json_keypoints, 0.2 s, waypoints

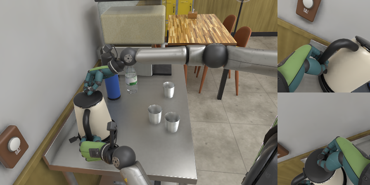R 707 220 1084, -15 76 -64, 98 17 -3, 7, tips 18 27 124, 16 54 125, 7 44 65, -10 41 57, -21 41 52. L 606 292 947, 81 -40 -43, -45 -89 -1, 0, tips 16 -44 122, 23 -52 125, 5 -48 122, -10 -43 56, -22 -41 51. Camera 85 456 1515, 63 -51 -58, -66 -75 -5
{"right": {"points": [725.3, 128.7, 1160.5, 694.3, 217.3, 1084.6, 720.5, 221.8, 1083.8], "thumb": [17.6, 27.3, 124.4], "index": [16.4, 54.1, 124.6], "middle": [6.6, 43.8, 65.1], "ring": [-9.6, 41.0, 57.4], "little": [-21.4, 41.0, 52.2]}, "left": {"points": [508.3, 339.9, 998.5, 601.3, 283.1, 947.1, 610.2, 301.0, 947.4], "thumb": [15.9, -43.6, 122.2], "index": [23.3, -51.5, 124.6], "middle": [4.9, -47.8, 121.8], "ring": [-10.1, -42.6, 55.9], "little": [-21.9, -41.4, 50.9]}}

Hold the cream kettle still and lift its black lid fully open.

{"right": {"points": [729.8, 122.6, 1173.0, 704.0, 212.8, 1097.4, 723.8, 216.0, 1097.1], "thumb": [20.7, 68.6, 104.5], "index": [24.4, 20.1, 102.7], "middle": [6.6, 44.8, 63.1], "ring": [-9.6, 41.4, 56.4], "little": [-21.4, 42.0, 51.2]}, "left": {"points": [504.5, 342.8, 994.1, 597.1, 286.1, 942.1, 606.0, 304.0, 942.3], "thumb": [19.7, -74.8, 104.6], "index": [18.3, -32.6, 115.6], "middle": [5.0, -36.2, 114.2], "ring": [-9.7, -41.5, 56.8], "little": [-20.8, -39.7, 52.4]}}
